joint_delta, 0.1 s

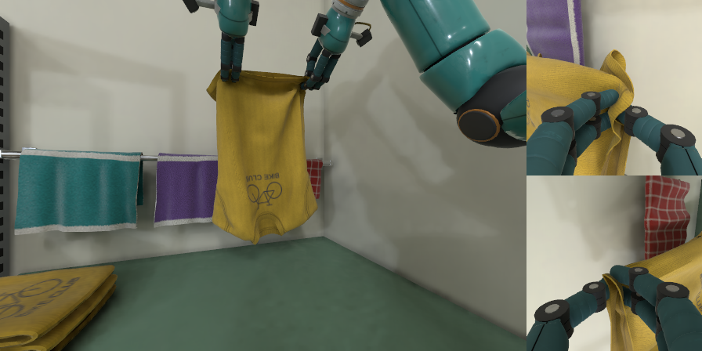R joints 84 43 -5 97 34 -106 -155, 606 -254 1350, 89 1 -46, -46 -1 -89, 0, tips 0 -5 145, 12 4 147, -12 6 147. L joints 151 29 -114 73 -89 57 78, 608 -54 1344, 88 0 -47, 47 0 88, 0, tips 0 7 146, 12 -4 148, -12 -3 147. Torso joints 483. Base. Head -15 0. Camera 195 -24 1112, 97 -26 0, -26 -97 0

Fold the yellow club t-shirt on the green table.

R499500500498500502499500t500523487i500481490m500481490 L498498500497500499499500t500475486i500521489m500519490 B499501500 E500500
